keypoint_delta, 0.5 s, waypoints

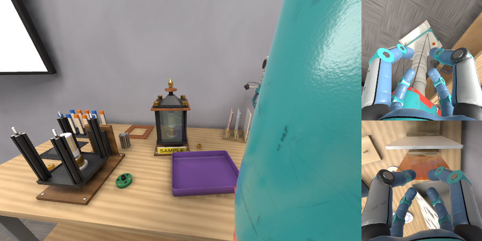R 426 203 616, 0 100 0, 90 0 43, 28, tips 0 -21 123, 21 0 123, 0 20 123, -20 0 123. L -343 -16 -265, -1 100 -2, -92 0 39, 35, tips 0 24 123, 24 0 123, 0 -25 123, -24 0 123. Base. Head -57 24. Camera 1167, 0 41 91, 100 0 0

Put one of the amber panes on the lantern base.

R508520503512501505487501494t500508500i493500500m500492500r507500500 L500500500496500502504500499t500499500i500500500m500499500r500500500 B500500500
